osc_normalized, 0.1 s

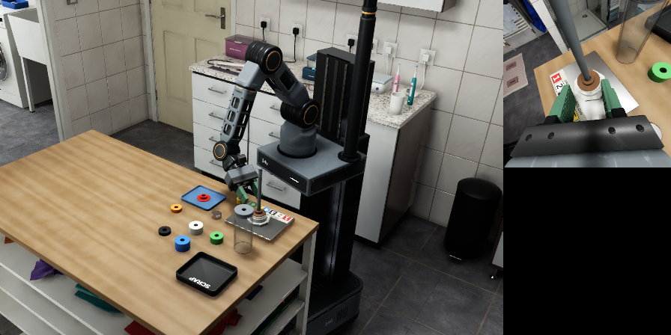R 433 185 85, 8 86 -50, 100 -10 -1, 44. Base. Camera 1338 1299 1001, -55 -68 -49, -79 62 3

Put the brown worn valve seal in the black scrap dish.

[0.000, 0.000, 0.000, 0.000, 0.000, 0.000, 0.13, 0.000, 0.000, 0.000]
